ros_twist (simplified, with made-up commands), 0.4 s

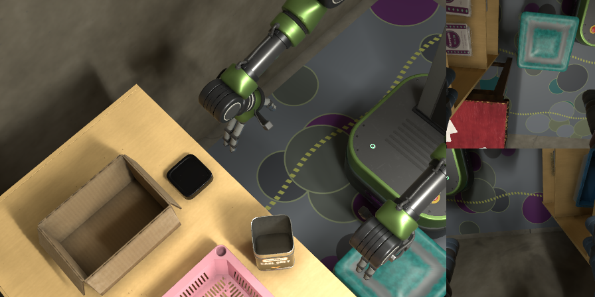R 600 -221 945, 0 0 -100, 100 0 0, 126, tips 0 -75 146, 12 74 147, -12 74 147. L 600 221 944, 0 0 -100, -100 0 0, 126, tips 0 75 145, 12 -74 147, -12 -74 147. Camera 1037 377 2421, -21 -37 -91, -73 67 -10

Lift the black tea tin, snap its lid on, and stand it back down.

right_twist: {linear: {x: 0.011, y: 0.005, z: 0.004}, angular: {x: 0.03, y: -0.07, z: -0.07}}
right_gripper: {position: 0.109}
right_thumb: {thumb_x: 0.000, thumb_y: 0.030, thumb_z: 0.000}
right_index: {index_x: 0.000, index_y: -0.031, index_z: 0.000}
right_middle: {middle_x: 0.000, middle_y: -0.031, middle_z: 0.000}
left_twist: {linear: {x: 0.013, y: -0.003, z: 0.006}, angular: {x: -0.08, y: -0.07, z: 0.02}}
left_gripper: {position: 0.110}
left_thumb: {thumb_x: 0.000, thumb_y: -0.031, thumb_z: 0.000}
left_index: {index_x: 0.000, index_y: 0.031, index_z: 0.000}
left_middle: {middle_x: 0.000, middle_y: 0.031, middle_z: 0.000}
